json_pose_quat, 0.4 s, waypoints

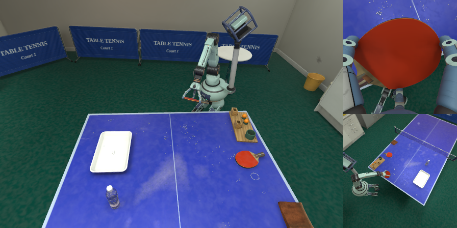R 488 198 200, 48 22 -85, 8 -98 -21, 142, tips 0 -87 143, 74 41 145, -74 41 145. Base. Camera 1536 1076 1178, -52 -56 -65, -75 66 3
{"arm": {"position": [0.488, 0.198, 0.200], "rotation": [0.110, -0.961, -0.012, -0.253], "gripper": 0.142, "thumb": [0.000, -0.087, 0.143], "index": [0.074, 0.041, 0.145], "middle": [-0.074, 0.041, 0.145]}, "base": [0.000, 0.000, 0.000]}

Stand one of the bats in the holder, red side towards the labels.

{"arm": {"position": [0.487, 0.199, 0.201], "rotation": [0.109, -0.961, -0.012, -0.254], "gripper": 0.139, "thumb": [-0.001, -0.058, 0.150], "index": [0.051, 0.024, 0.151], "middle": [-0.046, 0.018, 0.152]}, "base": [-0.105, 0.076, -0.213]}
